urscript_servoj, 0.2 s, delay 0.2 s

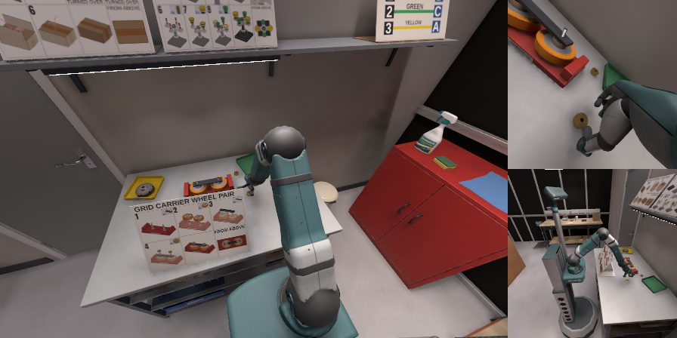R joints 1 40 112 -7 0, 608 6 44, -5 0 -100, 100 -2 -5, 29, tips 16 17 107, 16 78 107, 6 44 74. Torso joints 686. Base. Camera 19 150 792, 69 -20 -69, -28 -96 0
servoj([0.0170, 0.7000, 1.9629, -0.1202, 0.0032])
rq_move(179)
set_thumb([0.016, 0.017, 0.107])
set_index([0.016, 0.078, 0.107])
set_middle([0.006, 0.044, 0.074])
set_torso([0.686])
set_base([0.000, 0.000, 0.0000])

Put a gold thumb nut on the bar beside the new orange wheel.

servoj([0.0187, 0.7993, 1.9376, -0.1949, 0.0017])
rq_move(178)
set_middle([0.007, 0.044, 0.074])
set_base([0.000, 0.000, -0.0002])
